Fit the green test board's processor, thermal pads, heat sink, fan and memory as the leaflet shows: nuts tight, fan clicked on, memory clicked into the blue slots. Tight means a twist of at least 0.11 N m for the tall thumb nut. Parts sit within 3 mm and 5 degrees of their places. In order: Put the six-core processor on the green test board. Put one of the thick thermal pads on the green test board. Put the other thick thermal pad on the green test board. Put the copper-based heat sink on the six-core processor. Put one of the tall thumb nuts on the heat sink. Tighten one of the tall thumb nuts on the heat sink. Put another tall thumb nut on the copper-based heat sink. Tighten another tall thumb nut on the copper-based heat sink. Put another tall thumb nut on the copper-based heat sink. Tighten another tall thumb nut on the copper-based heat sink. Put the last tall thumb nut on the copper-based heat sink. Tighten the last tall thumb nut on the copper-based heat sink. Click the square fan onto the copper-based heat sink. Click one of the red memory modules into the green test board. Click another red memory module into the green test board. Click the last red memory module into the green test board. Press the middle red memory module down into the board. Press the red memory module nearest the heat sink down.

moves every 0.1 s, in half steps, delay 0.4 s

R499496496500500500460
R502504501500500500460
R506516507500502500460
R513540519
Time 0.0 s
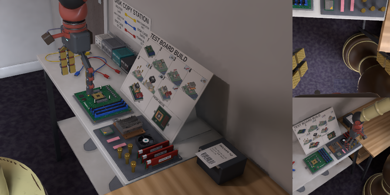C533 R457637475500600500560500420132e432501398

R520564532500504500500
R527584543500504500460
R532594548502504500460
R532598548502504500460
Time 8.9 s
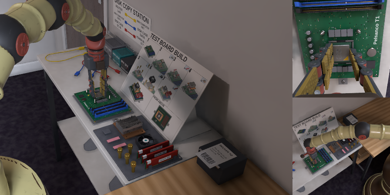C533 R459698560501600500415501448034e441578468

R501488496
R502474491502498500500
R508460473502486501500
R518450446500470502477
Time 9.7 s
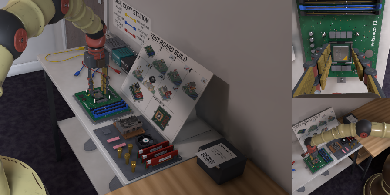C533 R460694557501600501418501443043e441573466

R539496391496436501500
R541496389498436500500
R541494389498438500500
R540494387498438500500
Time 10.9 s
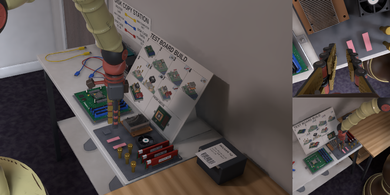C533 R483689494500600501529501404020e455537437

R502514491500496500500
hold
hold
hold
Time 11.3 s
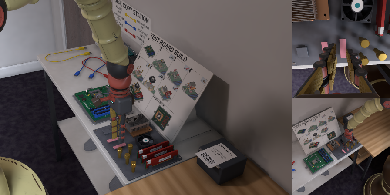C533 R488695482500600500552500414020e460536432

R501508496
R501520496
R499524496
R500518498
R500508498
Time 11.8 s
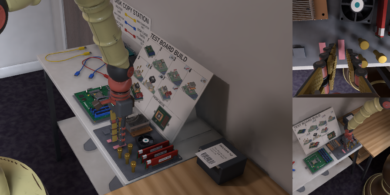C533 R488696482500600500552500415020e461538433

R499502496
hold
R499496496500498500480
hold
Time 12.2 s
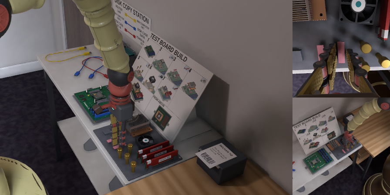C533 R488700482500600500552500415020e462541434

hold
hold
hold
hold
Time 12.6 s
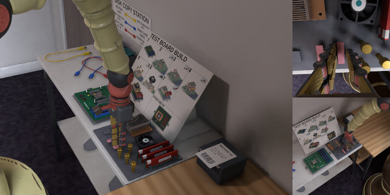C533 R488701481500600500553500415020e462541435

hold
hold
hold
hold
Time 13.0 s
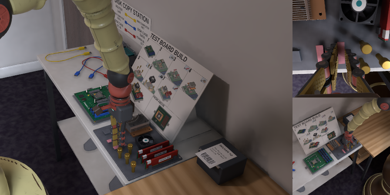C533 R488701481500600500553500415013e462541435

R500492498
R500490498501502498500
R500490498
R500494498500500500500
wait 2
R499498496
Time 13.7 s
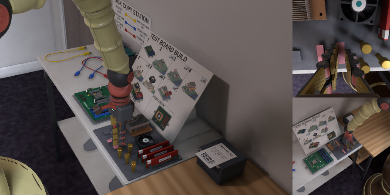C533 R488700482500600500553500415013e462541434

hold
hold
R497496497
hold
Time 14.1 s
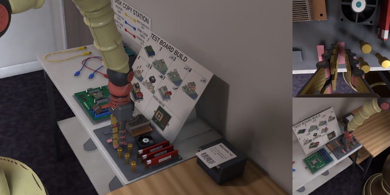C533 R489700482500600500552500415013e462541434

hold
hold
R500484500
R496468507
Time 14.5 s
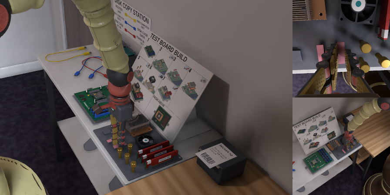C533 R488700481500600500553500415013e462541434

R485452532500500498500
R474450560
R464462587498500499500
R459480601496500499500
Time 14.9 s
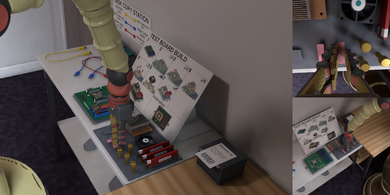C533 R488699482500600500553500415013e461540434

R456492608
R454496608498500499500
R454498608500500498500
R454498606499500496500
